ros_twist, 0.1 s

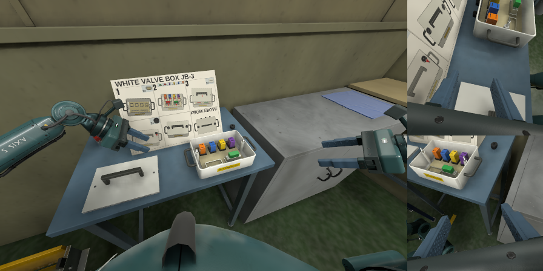R 330 -392 149, 55 53 -65, 70 -71 1, 79. L 480 155 105, 13 -68 -72, -98 -19 0, 51. Base. Head -7 41. Camera 113 -10 445, 75 -9 -66, -12 -99 0

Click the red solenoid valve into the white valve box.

right_twist: {linear: {x: 0.000, y: 0.000, z: 0.000}, angular: {x: 0.00, y: 0.00, z: 0.00}}
right_gripper: {position: 0.079}
left_twist: {linear: {x: 0.079, y: 0.225, z: -0.016}, angular: {x: 0.00, y: -0.01, z: 0.36}}
left_gripper: {position: 0.051}
cmd_vel: {linear: {x: 0.000, y: 0.000}, angular: {z: 0.00}}
head: {pan: 0.00, tilt: 0.00}
